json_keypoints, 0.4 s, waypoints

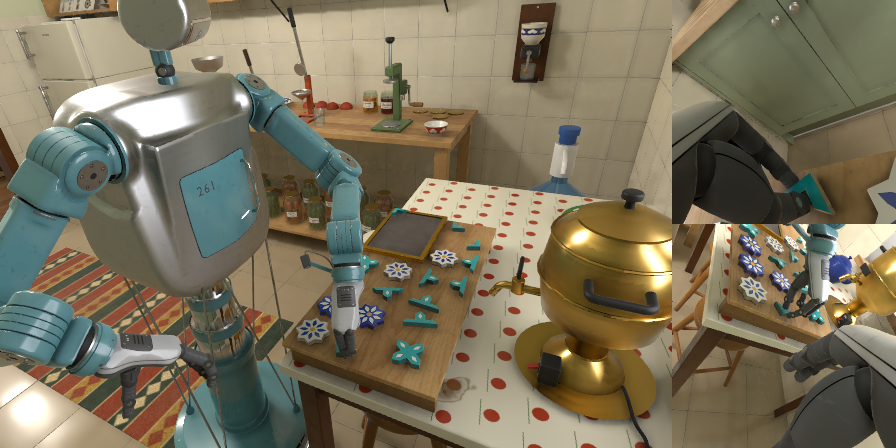R 307 -369 196, 0 0 -100, 57 82 0, 96, tips 15 -12 123, 21 106 124, 4 106 125. L 466 -99 87, 0 0 -100, -46 89 0, 0, tips 15 -35 124, 16 -56 125, 7 -43 72. Base. Camera 750 -607 694, -42 77 -48, 89 45 -8
{"right": {"points": [307.4, -368.8, 315.5, 274.3, -416.7, 195.6, 340.6, -321.5, 195.4], "thumb": [15.1, -12.1, 123.1], "index": [21.2, 105.7, 124.2], "middle": [4.1, 106.3, 125.3]}, "left": {"points": [466.0, -98.7, 207.1, 461.2, -89.9, 87.1, 470.5, -107.7, 87.1], "thumb": [15.2, -35.2, 124.4], "index": [16.0, -56.3, 125.3], "middle": [6.6, -43.4, 71.6]}, "base": [0.0, 0.0, 0.000]}

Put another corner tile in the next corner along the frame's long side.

{"right": {"thumb": [15.0, -12.0, 123.1], "index": [21.2, 105.6, 124.3]}, "left": {"points": [462.6, -88.9, 226.1, 458.8, -79.2, 106.2, 467.9, -97.5, 106.1], "thumb": [15.3, -41.9, 122.6], "index": [16.6, -50.4, 123.7], "middle": [6.6, -43.3, 68.3]}, "base": [0.1, 0.0, 0.000]}
